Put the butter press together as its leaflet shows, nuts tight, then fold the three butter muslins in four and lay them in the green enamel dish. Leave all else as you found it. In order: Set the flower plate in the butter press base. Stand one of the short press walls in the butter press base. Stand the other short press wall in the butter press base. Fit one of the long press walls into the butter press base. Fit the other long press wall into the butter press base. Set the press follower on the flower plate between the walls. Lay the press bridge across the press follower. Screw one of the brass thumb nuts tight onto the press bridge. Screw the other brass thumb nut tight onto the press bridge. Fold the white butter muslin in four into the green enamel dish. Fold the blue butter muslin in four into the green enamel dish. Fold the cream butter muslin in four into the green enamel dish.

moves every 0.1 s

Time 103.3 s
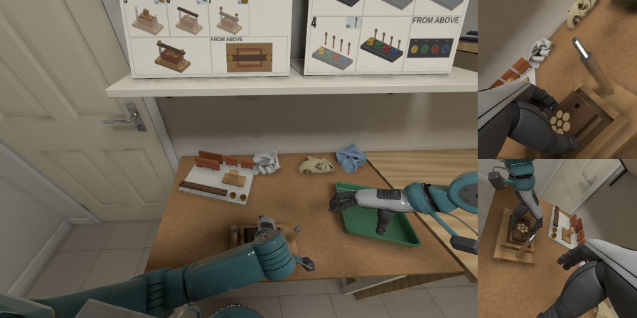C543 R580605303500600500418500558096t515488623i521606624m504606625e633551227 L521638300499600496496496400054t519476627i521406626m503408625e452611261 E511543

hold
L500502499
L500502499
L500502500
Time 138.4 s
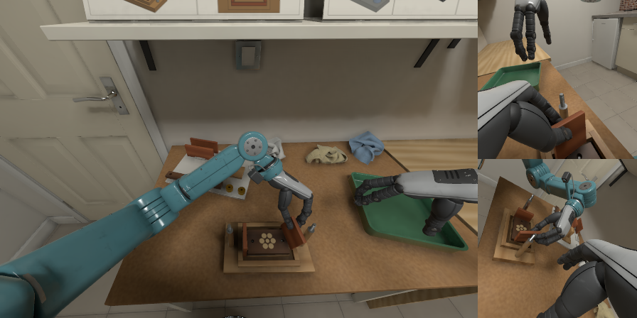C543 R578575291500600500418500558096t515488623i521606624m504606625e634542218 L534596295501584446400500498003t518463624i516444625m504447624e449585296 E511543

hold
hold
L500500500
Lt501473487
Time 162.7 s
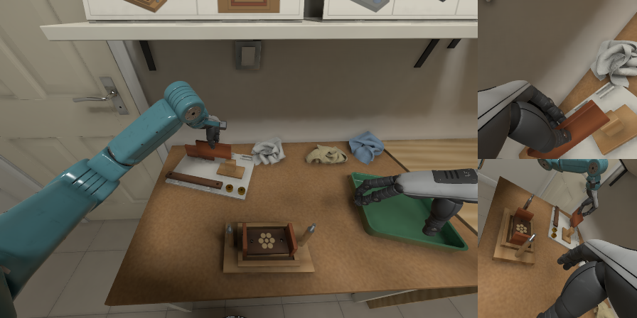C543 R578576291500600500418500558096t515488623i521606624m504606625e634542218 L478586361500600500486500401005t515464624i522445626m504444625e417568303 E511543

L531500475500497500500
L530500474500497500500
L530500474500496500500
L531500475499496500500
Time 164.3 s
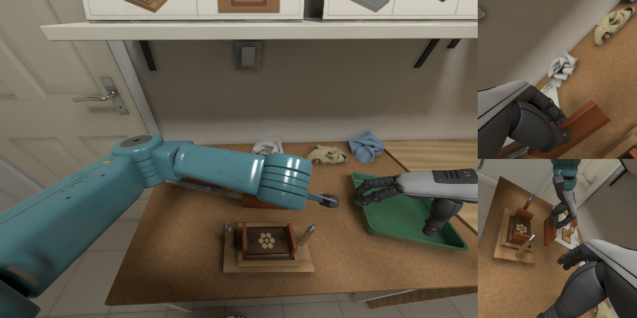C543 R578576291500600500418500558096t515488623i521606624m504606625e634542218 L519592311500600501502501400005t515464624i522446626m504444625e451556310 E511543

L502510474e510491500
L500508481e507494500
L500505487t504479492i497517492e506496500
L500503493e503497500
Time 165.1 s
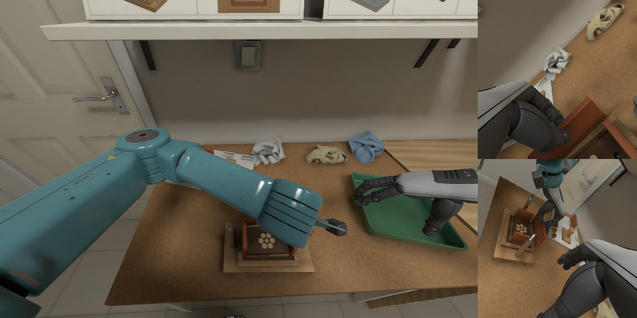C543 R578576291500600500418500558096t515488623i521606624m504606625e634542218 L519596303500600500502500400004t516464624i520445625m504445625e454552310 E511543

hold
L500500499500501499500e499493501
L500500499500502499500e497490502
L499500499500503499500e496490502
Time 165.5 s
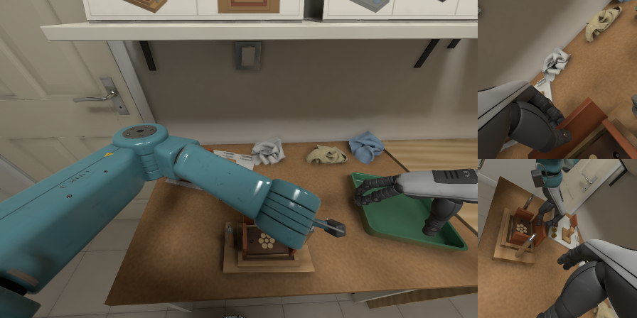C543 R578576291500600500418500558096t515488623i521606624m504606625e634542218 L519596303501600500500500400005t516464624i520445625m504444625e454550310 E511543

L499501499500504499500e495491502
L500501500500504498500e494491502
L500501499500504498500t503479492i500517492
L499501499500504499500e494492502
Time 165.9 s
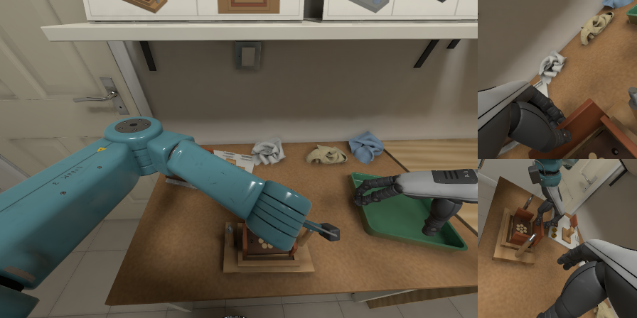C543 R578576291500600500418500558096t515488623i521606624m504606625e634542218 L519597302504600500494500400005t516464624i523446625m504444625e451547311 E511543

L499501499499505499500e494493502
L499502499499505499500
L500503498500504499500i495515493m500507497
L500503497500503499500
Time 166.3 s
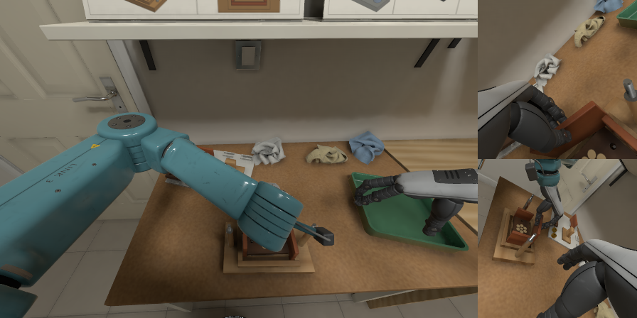C543 R578575291500600500418500558096t515488623i521606624m504606625e634542218 L519597301505600500487500401005t515464624i521446625m504443625e449546312 E511543

L500503497
L500503498500501500500
L500501498500501500500i502517493m500503498
L500500499
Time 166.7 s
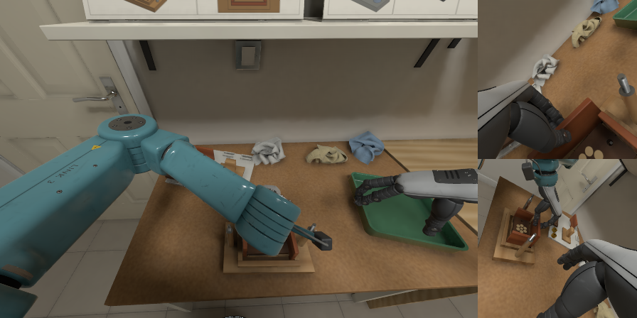C543 R578575291500600500418500558096t515488623i521606624m504606625e634542218 L519598301505600499486500401005t515464624i520445625m504445625e449546312 E511543

hold
hold
hold
Lt502479492i498511496m500498500
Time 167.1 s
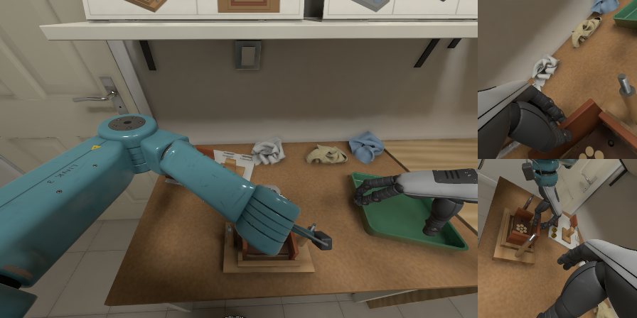C543 R578575291500600500418500558096t515488623i521606624m504606625e634542218 L519598301505600499486500401005t516464624i522445626m504444625e449546312 E511543

Lm500497500
Lm500496500
Lt502482493m500499499
Li499514494m500502499
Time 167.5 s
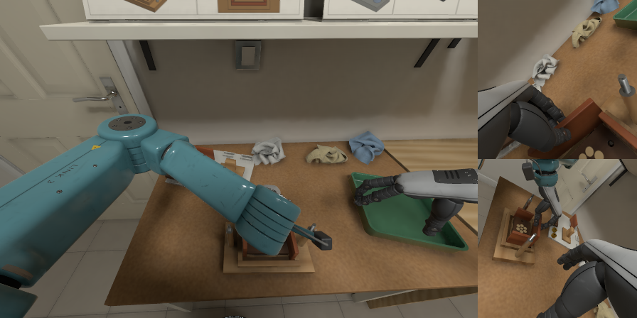C543 R578575291500600500418500558096t515488623i521606624m504606625e634542218 L519598301505600499486500401006t516462624i522443626m504440624e449546312 E511543

hold
hold
hold
Lm500503500
Lm500505500
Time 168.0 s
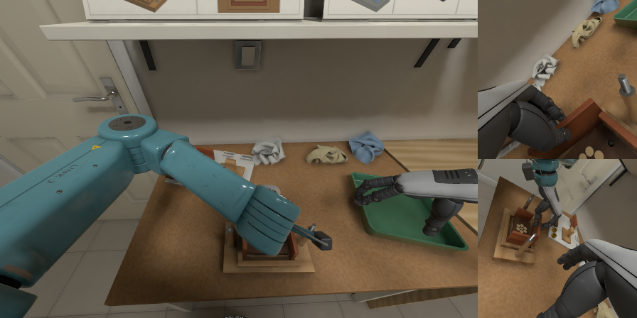C543 R578575291500600500418500558096t515488623i521606624m504606625e634542218 L519598301505600499486500401005t516462624i522443626m504441625e449546312 E511543

hold
Lm501506499
Li499510496m501506498
Lm501507497
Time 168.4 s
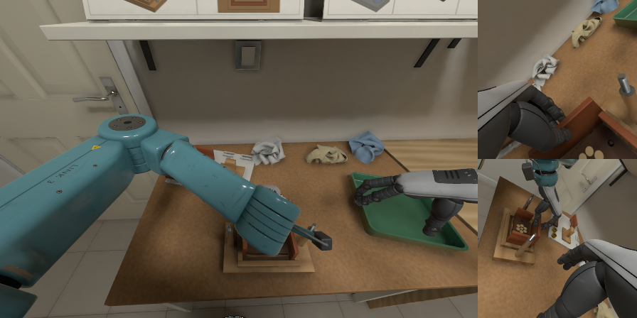C543 R578575291500600500418500558096t515488623i521606624m504606625e634542218 L519598301505600499486500401005t517463624i522443626m504443626e449546312 E511543

hold
hold
hold
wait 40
L500500500500499501500
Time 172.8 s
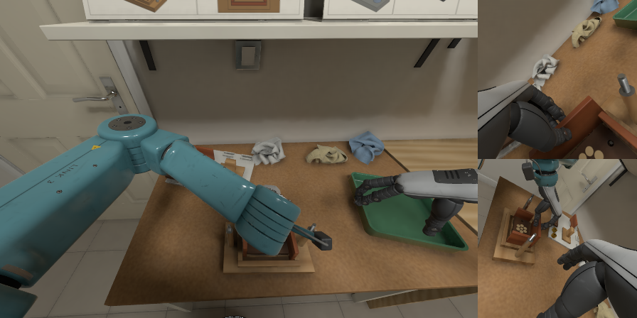C543 R578575291500600500418500558096t515488623i521606624m504606625e634542218 L519598301505600499486500401005t517463624i523443626m504443626e449546312 E511543

L500500499501498501500e505495500
L500500499501498501500e506491500
L500500499501498501500e506490500
L500499499501497501500e507490499
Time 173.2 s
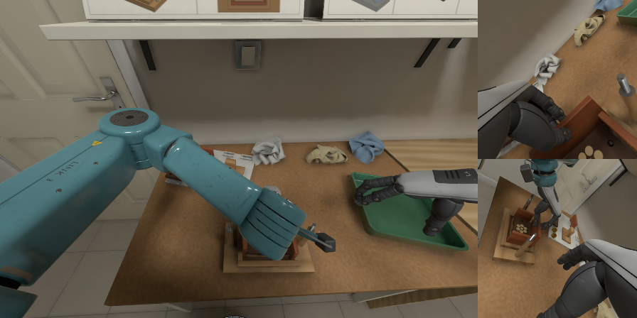C543 R578575291500600500418500558096t515488623i521606624m504606625e634542218 L519598300503600501489501401005t517463624i523443626m504443626e451543311 E511543

L500499499501497502500e508490499
L499500499501497502500e508491499
L499500500501497502500e507491499
L499500500501497502500
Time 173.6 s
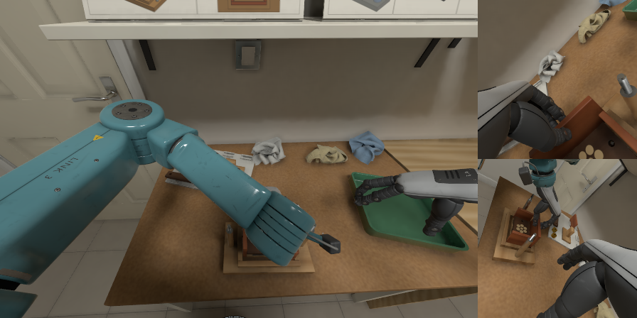C543 R578575291500600500418500558096t515488623i521606624m504606625e634542218 L518598300500600503494503400005t517463624i523443626m504443626e454540311 E511543

L500500499501497501500e507494498
L500501498501498501500
hold
L499501499500499500500e501495500
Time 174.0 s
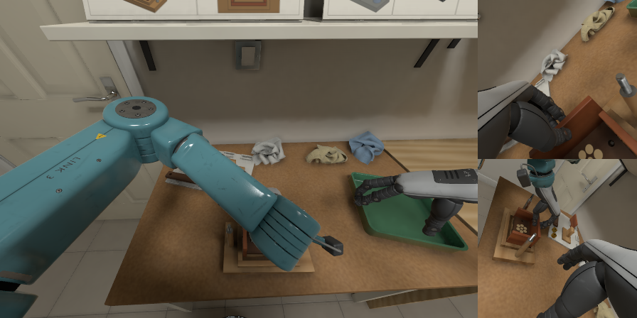C543 R578576291500600500418500558096t515488623i521606624m504606625e634542218 L518599300499600504496504400005t517463624i523443626m504443626e457538310 E511543

Le502494499
hold
hold
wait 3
L500500500500499500500
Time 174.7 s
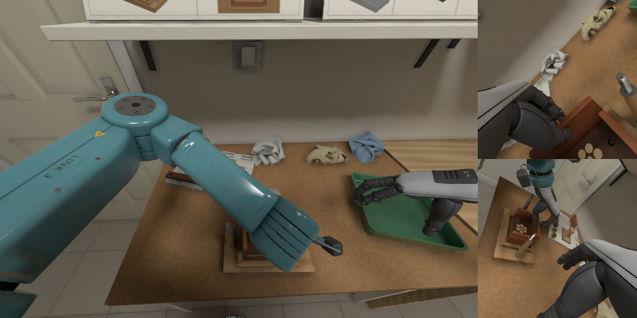C543 R578576291500600500418500558096t515488623i521606624m504606625e634542218 L518599300499600504497504400005t517463624i523443626m504443626e457537310 E511543

L500501500501499500500
hold
L500502500
L500502500
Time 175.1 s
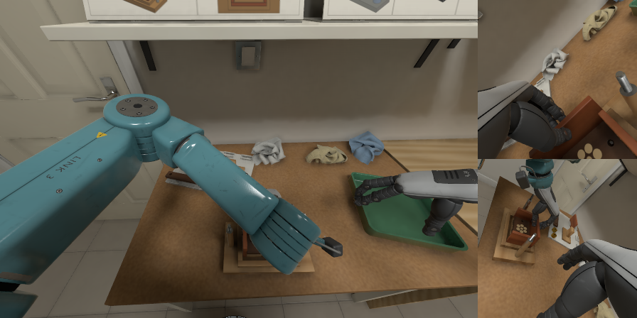C543 R578576291500600500418500558096t515488623i521606624m504606625e634542218 L518599300499600504498504400005t517463624i523443626m504443626e458537310 E511543

L500502500
L500502500
L500503500
L500503500
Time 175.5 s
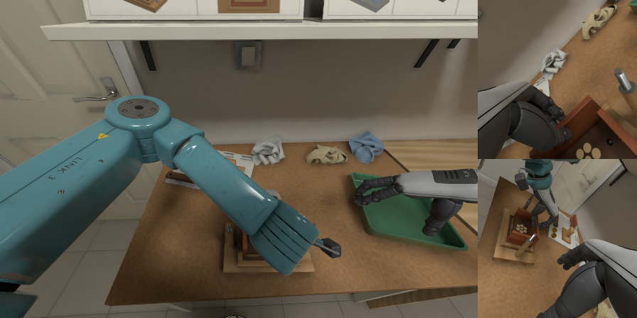C543 R578576291500600500418500558096t515488623i521606624m504606625e634542218 L518600300499600505498505400005t517463624i523443626m504443626e458538310 E511543

L500503500
L501503500
L501503500
L500499500
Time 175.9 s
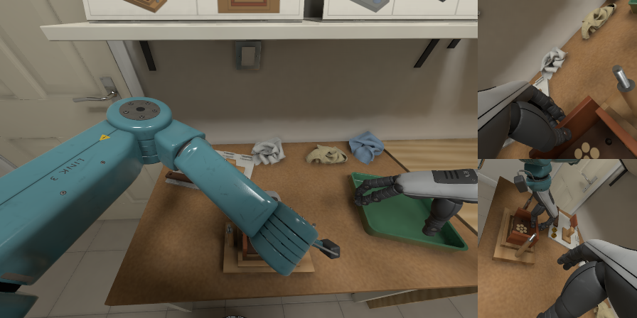C543 R578576291500600500418500558096t515488623i521606624m504606625e634542218 L518601300499600505498505400005t517463624i523443626m504443626e458538310 E511543

hold
hold
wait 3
L501500500
hold
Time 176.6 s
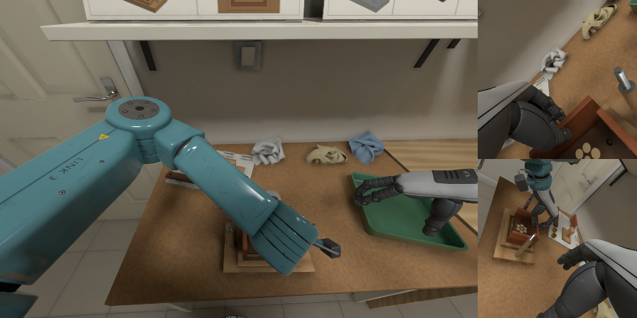C543 R578576291500600500418500558096t515488623i521606624m504606625e634542218 L518601300499600505498505400005t517463624i523443626m504443626e458538310 E511543

L500501499
L500502499
L500502500
L500502500
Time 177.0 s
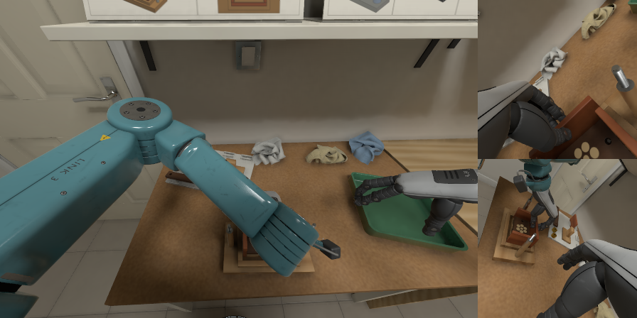C543 R578576291500600500418500558096t515488623i521606624m504606625e634542218 L518602300499600505498505400005t517463624i523443626m504443626e458539310 E511543

L500503500
hold
L500502500
L500502500
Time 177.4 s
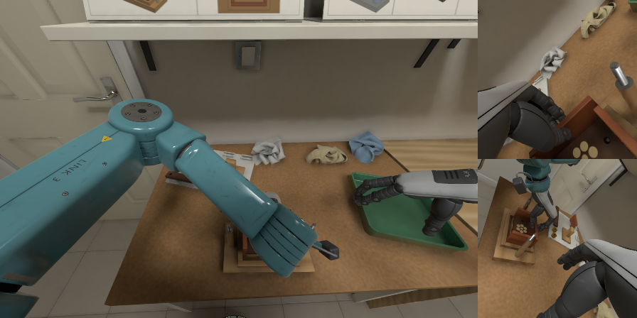C543 R578576291500600500418500558096t515488623i521606624m504606625e634542218 L518603300499600504498504400005t517463624i523443626m504443626e458539310 E511543

L500503500
hold
L500502499
hold
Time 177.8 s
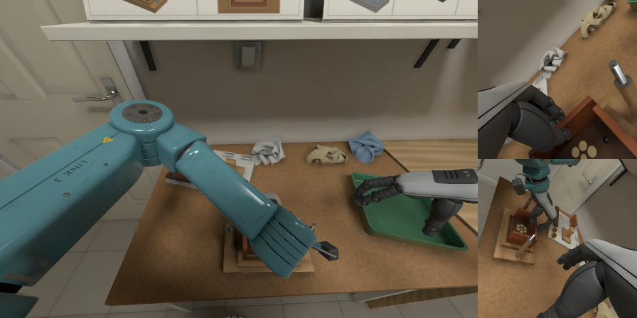C543 R578576291500600500418500558096t515488623i521606624m504606625e634542218 L518603300499600505498505400004t517462624i523443626m504443625e458540310 E511543

L500500500
hold
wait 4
Lt501484494i499509497m499500499
Lt500493498i499504499m500500499
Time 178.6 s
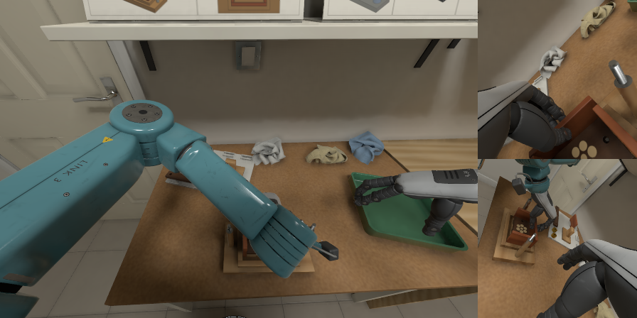C543 R578576291500600500418500558096t515488623i521606624m504606625e634542218 L518603300499600505498505400005t517462624i523442626m504442625e458540310 E511543

Lt500501500i499500500m500501500
Li500499500m501500500
Lt500502500i500499500m500499500
Lt500502500i501498500m500498500
Lt500504500i500496500m500496500
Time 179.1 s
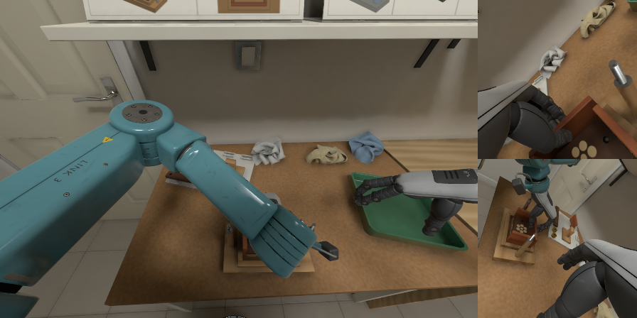C543 R578576291500600500418500558096t515488623i521606624m504606625e634542218 L518603299499600505498504400010t517465624i523441626m504441625e458540310 E511543

Lt499508500i499492499m500493500
Lt499506500i499494499
Lt499504500i499496499
Li499499500
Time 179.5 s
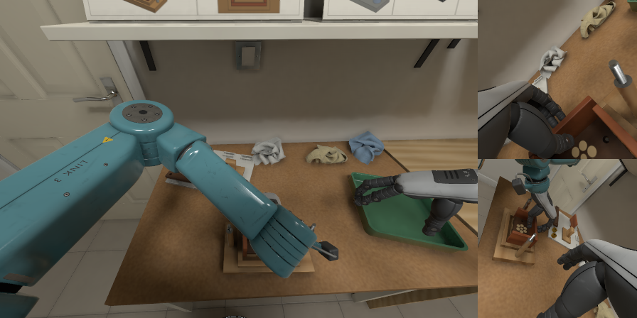C543 R578576291500600500418500558096t515488623i521606624m504606625e634542218 L518603300499600504498504400023t516472624i522434625m504434625e458540310 E511543

Lt499501500
hold
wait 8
R500501500 L500498500e497507500
Re500496499 L500494500e494513499
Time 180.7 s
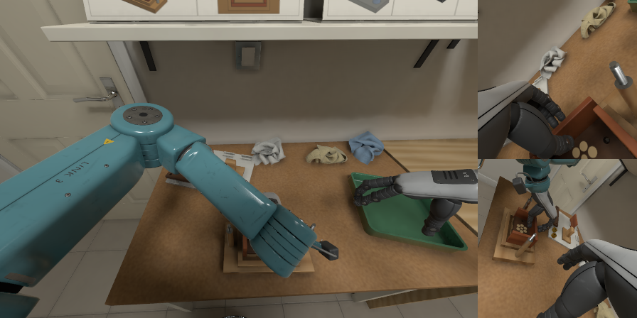C543 R578576291500600500418500558096t515488623i521606624m504606625e634542218 L518603300499600505498504400024t515473624i521434625m504434625e458541310 E511543

Re499493498 L500491500e493512497
Re499491498 L500488500e494508495
R500501500e499489497 L500486499501500500500e494504493
Re498487497 L500484499e494501492
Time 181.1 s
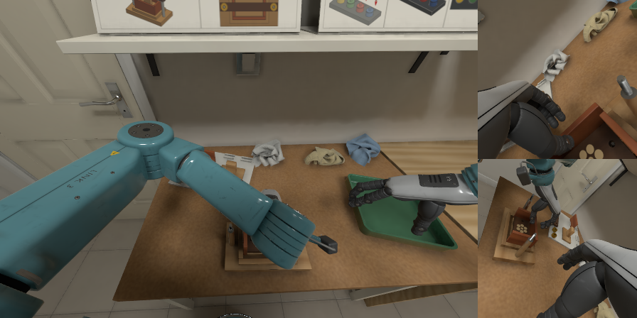C543 R579582294500600500418500558096t515488623i521606624m504606625e634544220 L519603302499600505498505400024t515473624i521434625m504434625e456551311 E511543

Re498485497 L500482500e493498491
Re498485498 L500481500e493497491
Re498485498 L500479500e494496491
Re498485498 L500479500e494496490
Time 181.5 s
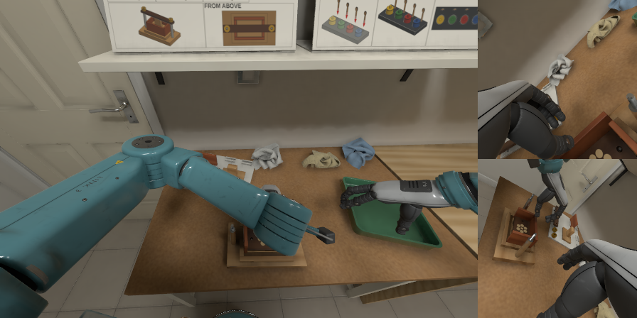C543 R579591297500600500418500558096t515488623i521606624m504606625e634547223 L519603306499600505498505400024t515473624i521434625m504434625e454558311 E511543

Re498485498 L500479500e494495489
R500500500e498485498 L500480500e495495489
Re498486499 L500482500e496496490
Re498488499 L500484500e497496491
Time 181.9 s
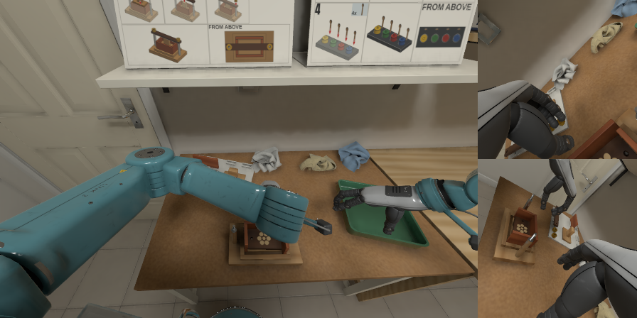C543 R580600301500600500418500558096t515488623i521606624m504606625e633549226 L520603310499600505498505400024t515473624i521434625m504434625e452565310 E511543

R500499500e498490499 L500486500e497495492
Re498491499 L500488500e498494494
L500491500e498494496
L500494501e499496498
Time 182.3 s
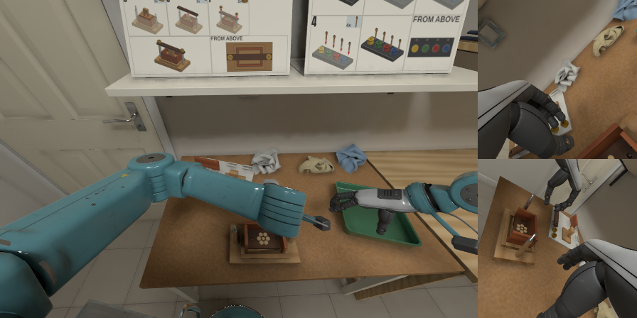C543 R580605303500600500418500558096t515488623i521606624m504606625e633551227 L520604312499600505498505400024t515473624i521434625m504434625e452568309 E511543

hold
hold
hold
L495500505499501500500e492494503
L489502512e483493505
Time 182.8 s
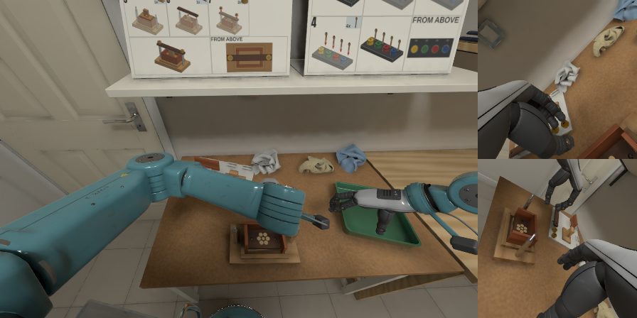C543 R580605303500600500418500558096t515488623i521606624m504606625e633551227 L519604312499600505497505400024t515473624i521434625m504434625e451567309 E511543

L482504520500501500500e474494505
L477505525500502500500
L473506530499503500500
L471507532499503499500
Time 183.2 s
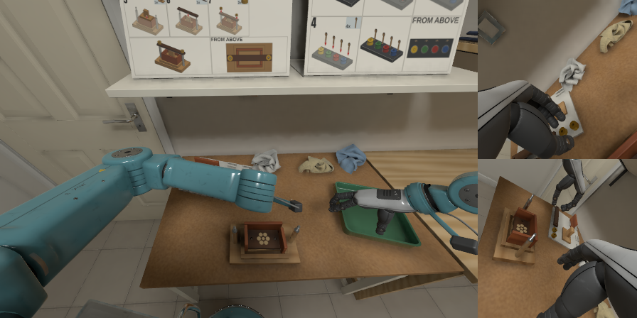C543 R580605303500600500418500558096t515488623i521606624m504606625e633551227 L510606323499600504494504400024t515473624i521434625m504434625e437565311 E511543

L469507533499503499500
L469507534499503500500
L469507534500503500500e464491495
L469507534500503500500
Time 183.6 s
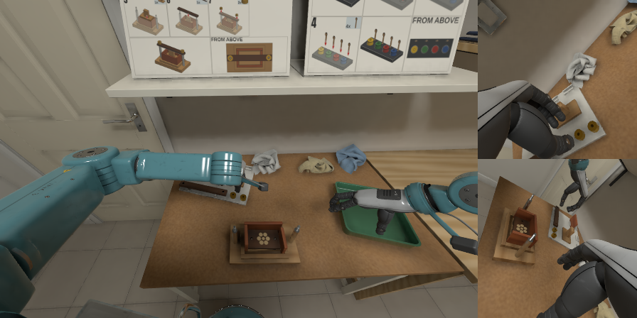C543 R580605303500600500418500558096t515488623i521606624m504606625e633551227 L497609337500600503490503401024t515473624i521434625m504434625e421562309 E511543

L469506534500503500500
L469506534499503500500
L469507534499503500500
L469507534500503500500
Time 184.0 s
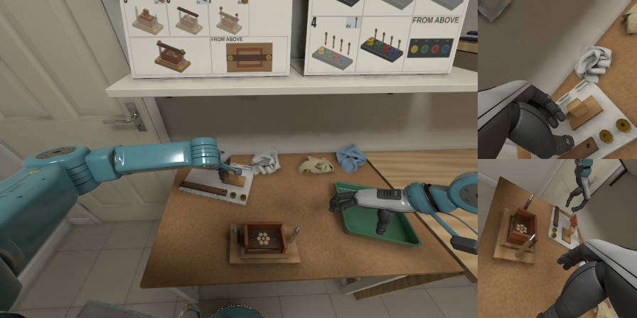C543 R580605303500600500418500558096t515488623i521606624m504606625e633551227 L484612351500600501485501401024t515473624i521434625m504434625e409560305 E511543

L469507534500503500500
L470507534499503499500e487493495
L470507534499503499500
L469507534500503500500
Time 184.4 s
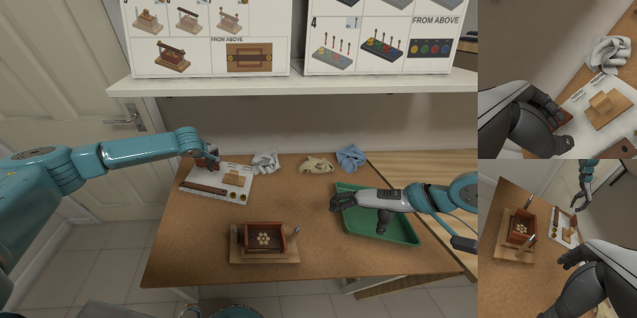C543 R580605303500600500418500558096t515488623i521606624m504606625e633551227 L471615366501600500480500402024t515473624i521434625m504434625e404558303 E511543

L469508534500503500500
L471509534500503500500
L478513536500503500500
L487518536
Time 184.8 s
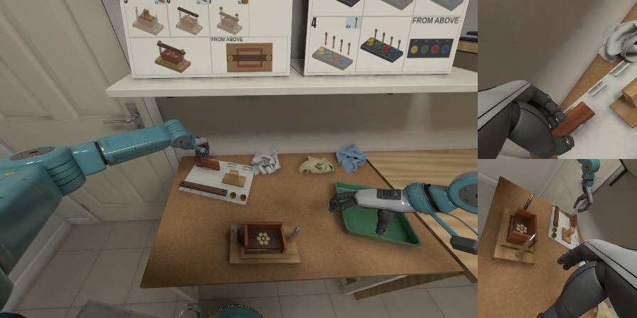C543 R580605303500600500418500558096t515488623i521606624m504606625e633551227 L459620381501600499476499403024t515473624i521434625m504434625e405559304 E511543

L496520532
L503519526
L505515519
L505511513
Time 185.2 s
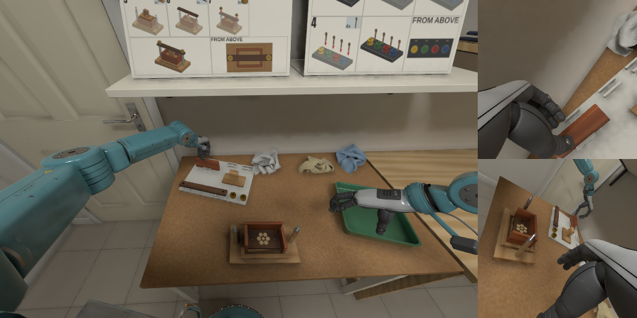C543 R580605303500600500418500558096t515488623i521606624m504606625e633551227 L458627392501600499475499403024t515473624i521434625m504434625e417562308 E511543

L503506506
hold
L500500500
hold
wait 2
